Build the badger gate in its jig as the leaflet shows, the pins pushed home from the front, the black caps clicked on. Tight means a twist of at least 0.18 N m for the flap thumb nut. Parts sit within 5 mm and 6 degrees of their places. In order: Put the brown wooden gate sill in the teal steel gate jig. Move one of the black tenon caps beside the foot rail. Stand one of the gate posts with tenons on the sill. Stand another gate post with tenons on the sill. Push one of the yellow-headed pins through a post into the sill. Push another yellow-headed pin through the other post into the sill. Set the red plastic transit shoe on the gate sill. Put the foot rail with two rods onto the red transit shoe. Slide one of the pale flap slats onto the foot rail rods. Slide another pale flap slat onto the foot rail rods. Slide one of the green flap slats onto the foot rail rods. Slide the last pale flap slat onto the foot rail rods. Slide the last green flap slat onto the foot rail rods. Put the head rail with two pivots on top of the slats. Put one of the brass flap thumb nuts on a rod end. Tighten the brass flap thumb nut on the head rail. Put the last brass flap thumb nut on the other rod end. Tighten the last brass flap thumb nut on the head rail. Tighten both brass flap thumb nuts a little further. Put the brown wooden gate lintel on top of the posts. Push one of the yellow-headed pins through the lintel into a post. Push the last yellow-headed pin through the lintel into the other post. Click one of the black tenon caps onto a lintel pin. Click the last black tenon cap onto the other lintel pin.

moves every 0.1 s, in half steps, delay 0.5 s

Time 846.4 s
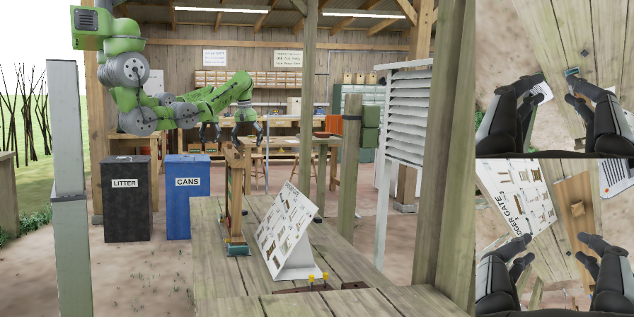C510 R514553645511599509402510520071t518456647i518544647m482544647r482457646e450522596 L464565756501600493598498480034t518525647i518475647m482475647r482525646e413513703

R551502413510534487500
R550502414509534489500
R551502416509534489500
R551502416509534489500
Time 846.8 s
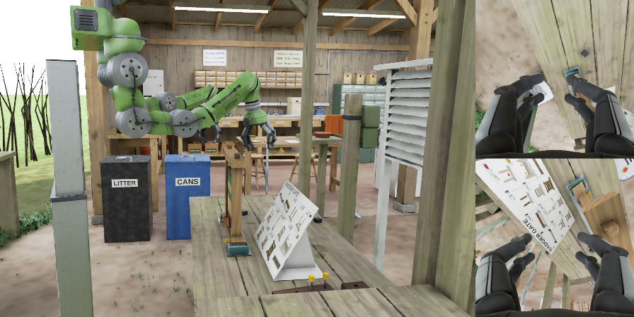C510 R526553627522597512412515545071t518456647i518544647m482544647r482457646e451528587 L464565756501600492598498480034t518525647i518475647m482475647r482525646e413513703

R551502413509532489500
R551500413510534487500
R551502416510534487500
R551502416509534489500
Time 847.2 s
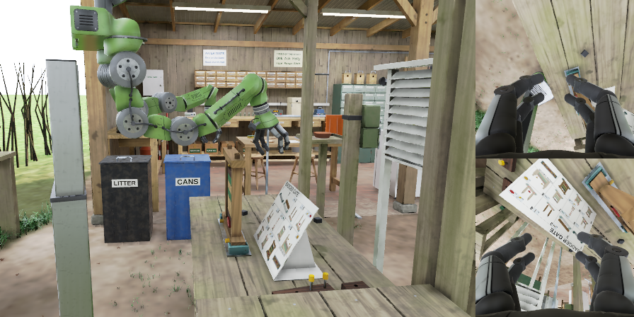C510 R538554608533594511428517567071t518456647i518544647m482544647r482457646e453534580 L464565756501600493598498480034t518525647i518475647m482475647r482525646e413513703

R551502416509534489500
R550502417510534487500
R550502417510534487500
R551502416510534487500
